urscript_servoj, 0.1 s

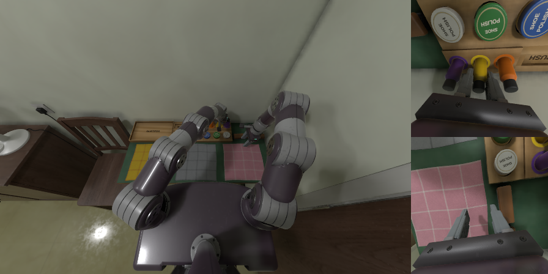R joints 17 49 26 81 28 32 45, 467 -254 71, -1 26 -97, 100 5 1, 48. L joints -29 74 17 35 -10 33 22, 624 -99 73, 36 -9 -93, 25 97 0, 30. Torso joints 788. Base. Head 0 58. Camera 13 -2 849, 53 0 -85, 0 -100 0
servoj([0.2905, 0.8575, 0.4523, 1.4154, 0.4903, 0.5503, 0.7897]) # right
rq_move(124) # right
servoj([-0.5068, 1.2997, 0.2991, 0.6055, -0.1805, 0.5694, 0.3861]) # left
rq_move(172) # left
set_torso([0.788])
set_base([0.000, 0.000, 0.0000])
set_head([0.0015, 1.0102])

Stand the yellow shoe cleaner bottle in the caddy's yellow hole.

servoj([-0.5052, 1.3056, 0.2975, 0.6024, -0.1796, 0.5682, 0.3839]) # left
rq_move(178) # left
set_base([0.000, 0.000, 0.0001])
